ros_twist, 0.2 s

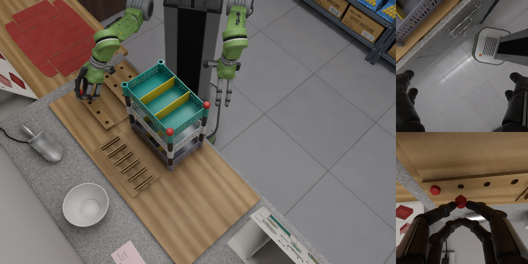R 497 -353 95, 40 -41 -82, 72 70 0, 15, tips 18 -17 146, 18 14 146, -18 5 145, -18 -4 145. L 389 166 131, 1 -7 -100, -99 -15 0, 126, tips 18 91 135, 18 -91 135, -18 -92 135, -18 91 135. Base. Camera 1185 105 1184, -48 0 -88, -12 99 6

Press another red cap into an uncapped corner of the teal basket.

right_twist: {linear: {x: 0.022, y: 0.055, z: 0.228}, angular: {x: 0.02, y: -0.01, z: 0.54}}
right_gripper: {position: 0.001}
right_thumb: {thumb_x: -0.004, thumb_y: -0.015, thumb_z: 0.010}
right_index: {index_x: 0.000, index_y: 0.015, index_z: 0.020}
right_middle: {middle_x: 0.000, middle_y: 0.020, middle_z: 0.015}
right_ring: {ring_x: 0.000, ring_y: -0.020, ring_z: 0.020}
left_twist: {linear: {x: -0.002, y: 0.000, z: 0.001}, angular: {x: 0.00, y: 0.00, z: 0.00}}
left_gripper: {position: 0.126}
left_thumb: {thumb_x: 0.000, thumb_y: 0.000, thumb_z: 0.000}
left_index: {index_x: 0.000, index_y: 0.000, index_z: 0.000}
left_middle: {middle_x: 0.000, middle_y: 0.000, middle_z: 0.000}
left_ring: {ring_x: 0.000, ring_y: 0.000, ring_z: 0.000}
cmd_vel: {linear: {x: 0.000, y: 0.000}, angular: {z: 0.00}}
